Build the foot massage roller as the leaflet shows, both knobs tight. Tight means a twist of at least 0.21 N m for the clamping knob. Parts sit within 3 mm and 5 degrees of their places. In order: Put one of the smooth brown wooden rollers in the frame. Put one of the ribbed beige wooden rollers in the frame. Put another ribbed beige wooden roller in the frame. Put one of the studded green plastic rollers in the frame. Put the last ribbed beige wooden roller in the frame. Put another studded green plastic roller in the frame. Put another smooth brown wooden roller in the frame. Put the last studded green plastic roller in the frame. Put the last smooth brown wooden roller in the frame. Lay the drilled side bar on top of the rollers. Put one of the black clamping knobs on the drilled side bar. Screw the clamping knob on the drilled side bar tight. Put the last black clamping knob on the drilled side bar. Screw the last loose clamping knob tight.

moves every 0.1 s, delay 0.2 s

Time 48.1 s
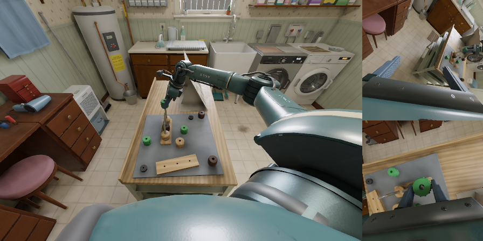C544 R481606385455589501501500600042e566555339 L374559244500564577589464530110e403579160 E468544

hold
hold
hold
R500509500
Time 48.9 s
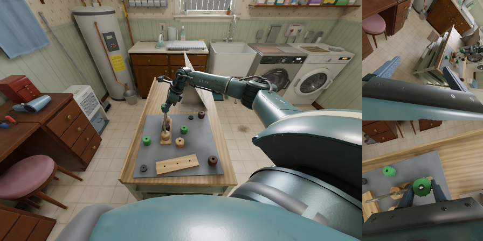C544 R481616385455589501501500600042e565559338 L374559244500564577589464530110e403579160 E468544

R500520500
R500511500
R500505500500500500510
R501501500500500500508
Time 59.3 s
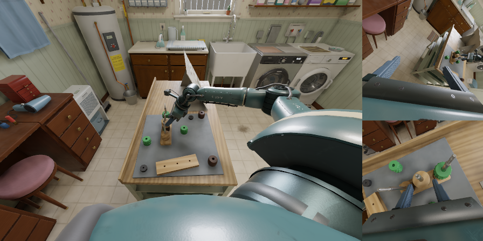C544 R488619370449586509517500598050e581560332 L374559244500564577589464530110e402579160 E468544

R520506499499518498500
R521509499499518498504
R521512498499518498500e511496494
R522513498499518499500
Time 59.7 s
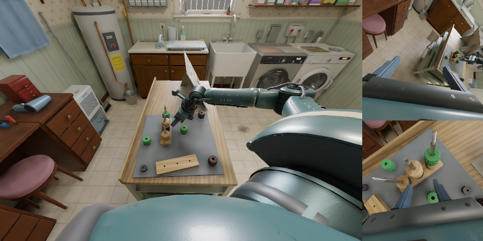C544 R497621369456587521543500590057e589557329 L374559244500564577589464530110e403579160 E468544

R521512499499518499500
R520512498498518498503
R516509498499514499500
R511507499499509499500
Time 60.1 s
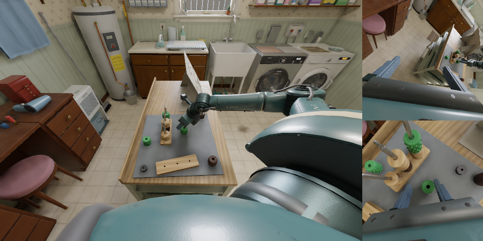C544 R506626368465589530565500576060e593557326 L374559244500564577589464530110e403579160 E468544

R506504499
R502501500500502500500
hold
R500500500
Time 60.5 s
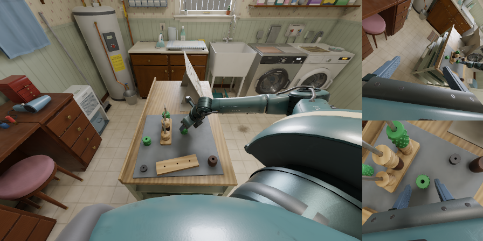C544 R510628368468589532571500570060e595557325 L374559244500564577589464530110e403579160 E468544

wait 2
R498508501
R496516503
R495520504
R496519504500500500494
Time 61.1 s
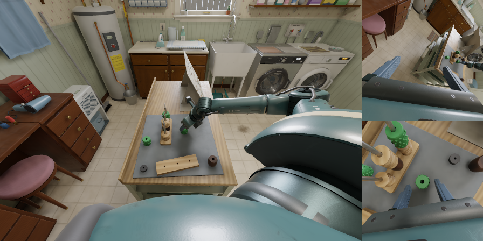C544 R509630368468589533572500570060e593559326 L374559244500564577589464530110e403579160 E468544

R496517503
R498513503
R498507502
hold
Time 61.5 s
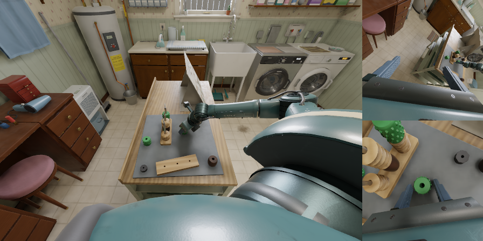C544 R507638370468589532572500570054e590562327 L374559244500564577589464530110e403579160 E468544

hold
R501500500500500500482
hold
R500500500
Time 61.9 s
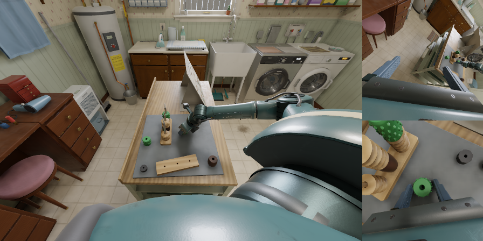C544 R507639370468589533572500570052e590563327 L374559244500564577589464530110e403579160 E468544

hold
hold
hold
R500489498
R500477496
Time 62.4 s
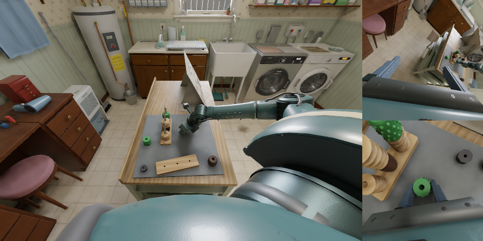C544 R507639370468589532572500570042e590563327 L374559244500564577589464530110e403579160 E468544

R496465492
R491459487
R486458482e500487504
R481461479e494490507
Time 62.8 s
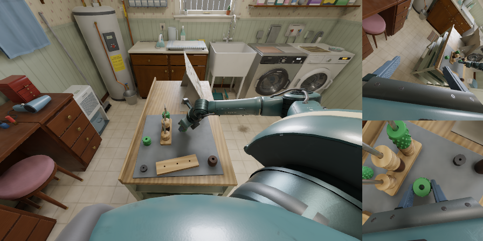C544 R505626367468589533572500570042e592558326 L374559244500564577589464530110e403579160 E468544

R478462477
R477463477
R478464477
R479466478
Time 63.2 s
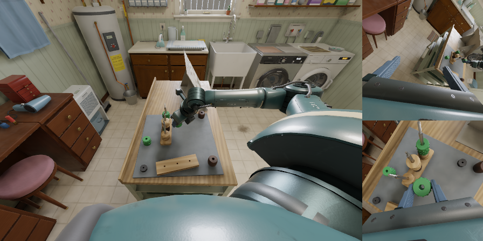C544 R498611358468589533572500570042e590555329 L374559244500564577589464530110e403579160 E468544

R484474483
R489483489
R494492495
R497496499
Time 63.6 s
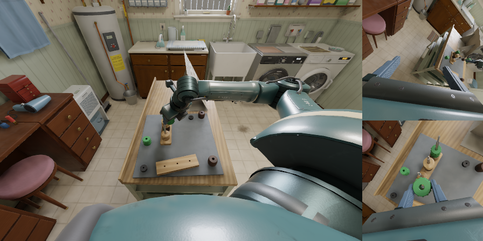C544 R490598350468589533572500570042e584554333 L374559244500564577589464530110e403579160 E468544

R499499500
hold
hold
hold
hold
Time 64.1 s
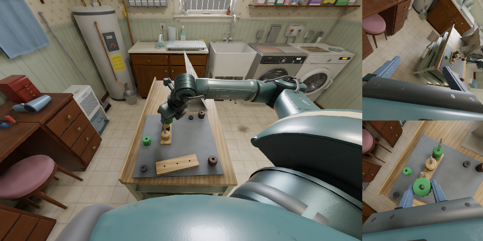C544 R489597349468589533572500570042e582554334 L374559244500564577589464530110e403579160 E468544

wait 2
R493501508
R487503515
R485505517
R487507515
R493511509
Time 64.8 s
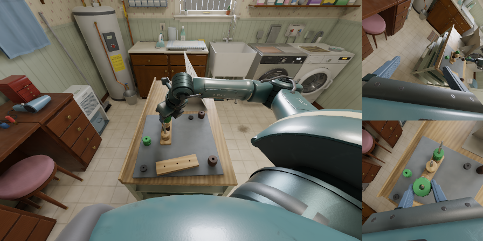C544 R486597352468589532572500570042e579555335 L374559244500564577589464530110e402579160 E468544

R498515503
R500515500e500502499
R500514499
R500512500
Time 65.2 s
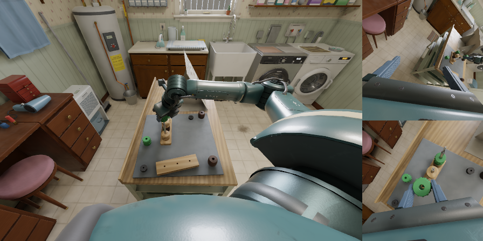C544 R483602357468589532572500570042e576557335 L374559244500564577589464530110e403579160 E468544

R500510500
R500504500
hold
hold
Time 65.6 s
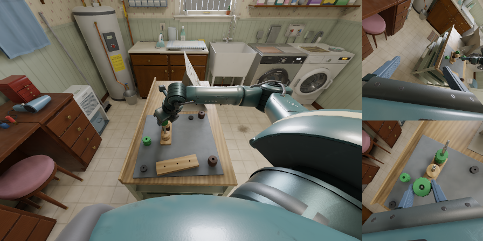C544 R483608357468589533572500570042e576559335 L374559244500564577589464530110e403579160 E468544

R500500500
R500502500
R500510500
R500520500
R500530500
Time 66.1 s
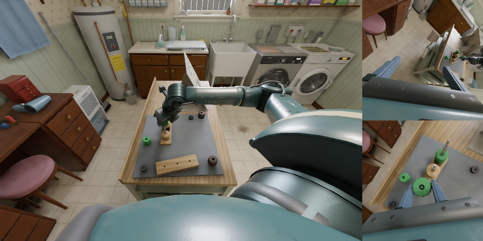C544 R483608356468589533572500570042e576559335 L374559244500564577589464530110e403579160 E468544

R500535500
R500531500
R500521501
R500511500
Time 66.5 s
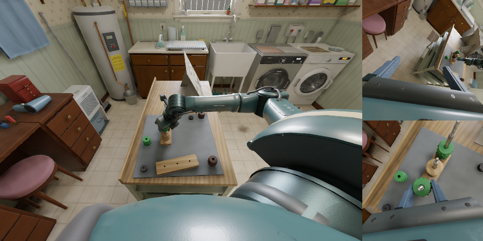C544 R483622356468589532572500570042e575565333 L374559244500564577589464530110e403579160 E468544

R500504500500500500510
R501501500500500500508
hold
hold
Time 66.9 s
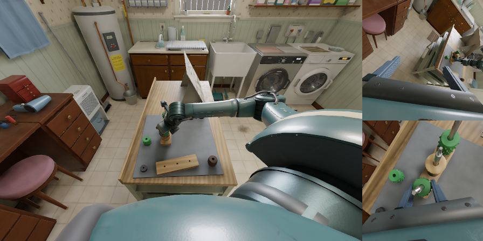C544 R483626356468589532572500570042e575566333 L374559244500564577589464530110e403579160 E468544

R500500500
hold
hold
hold
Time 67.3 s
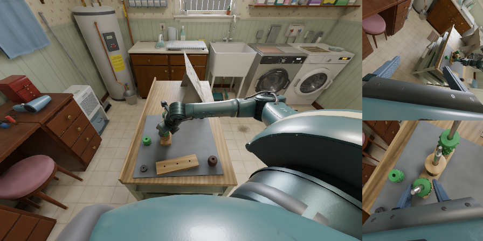C544 R483626356468589533572500570050e575566333 L374559244500564577589464530110e403579160 E468544

R504490495
R508481490
R513479484500499499500
R518483477499497499503
R524491467498494498500e524487493
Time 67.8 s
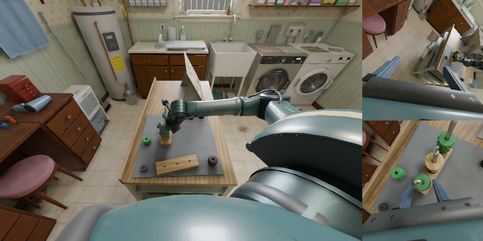C544 R485621354468589533572500570050e577564333 L374559244500564577589464530110e403579160 E468544

R529501460497492497500
R533508459497491497500
R537511461497490496504
R542512467497489496500
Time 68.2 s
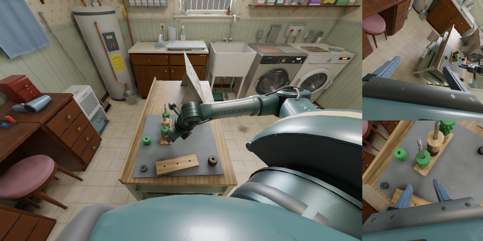C544 R498619337468591526563500577053e590558328 L374559244500564577589464530110e403579160 E468544

R546512473497490496500
R549511480497491496500
R550511485497491496503
R551511490498492497500
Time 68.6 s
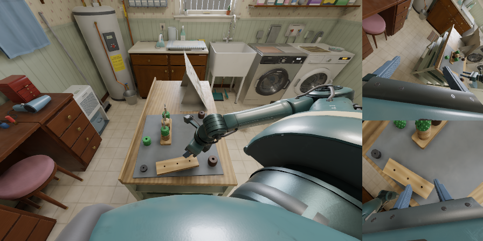C544 R518623325470594518551500586057e606550317 L374559244500564577589464530110e403579160 E468544

R550510494499493497500
R539508496499494498500
R526505498499496498500
R514503500
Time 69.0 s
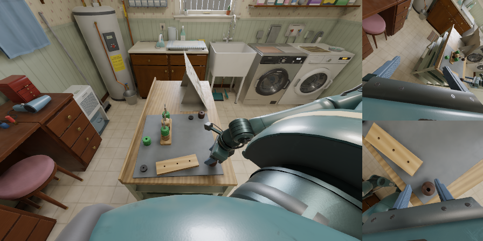C544 R536627322472595513542500591060e615538306 L374559244500564577589464530110e403579160 E468544

R506501500499499499500
hold
hold
hold
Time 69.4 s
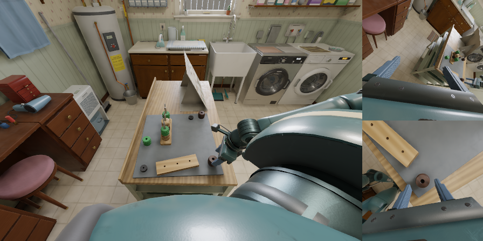C544 R542628322473596511539500592060e618533302 L374559244500564577589464530110e403579160 E468544

R498508501
R497515501
R497519501
R496519501500500500494
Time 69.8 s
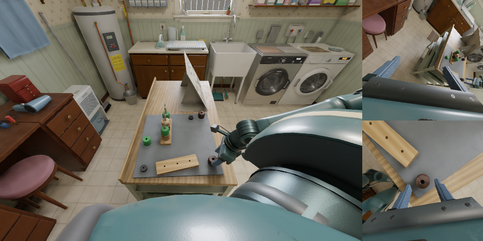C544 R541630322473596511539500592060e617534303 L374559244500564577589464530110e403579160 E468544

R497516502
R498512501
R499507500
hold
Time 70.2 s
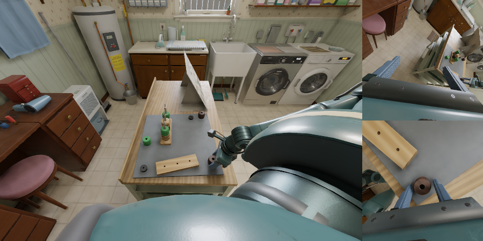C544 R540638322473596511539500592054e614541308 L374559244500564577589464530110e403579160 E468544

hold
R499500501501500500482
hold
R500500500500500500500
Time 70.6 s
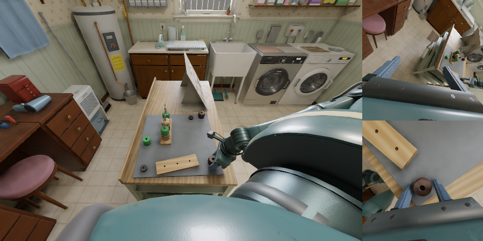C544 R540639322473596511540500592054e614541308 L374559244500564577589464530110e403579160 E468544

hold
hold
hold
R500488500
R498476502
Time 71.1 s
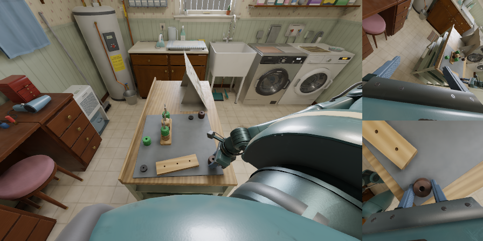C544 R540639322473596512540500592042e614541308 L374559244500564577589464530110e403579160 E468544

R489467506500501500500
R480463512500502500500
R471466517500502500500
R465472521500502500500
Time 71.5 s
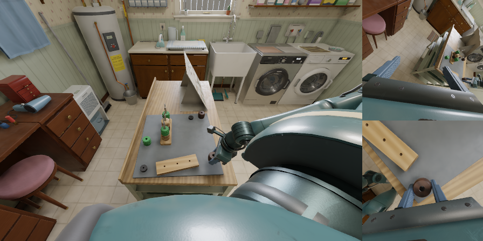C544 R537628324473596512541500591042e615538307 L374559244500564577589464530110e403579160 E468544

R462475523500503500500
R461476523500503500500e473519530
R461476523500503501500
R461476523500503501500
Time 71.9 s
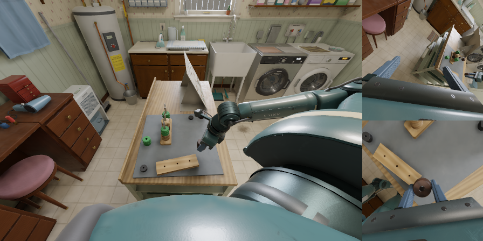C544 R522616333474596513544500590042e607546317 L374559244500564577589464530110e403579160 E468544

R462477523500503500500
R462477523500503500500
R462477522500503500500
R464477521501503500500
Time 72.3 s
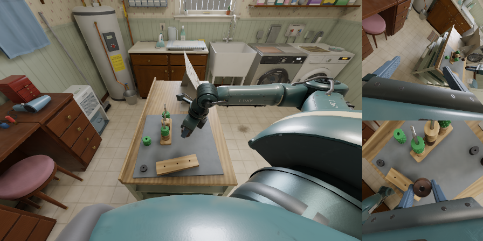C544 R505606343475596513547500588042e592551329 L374559244500564577589464530110e403579160 E468544

R473482516501502500500
R482489511
R491495506500501501500
R496498503
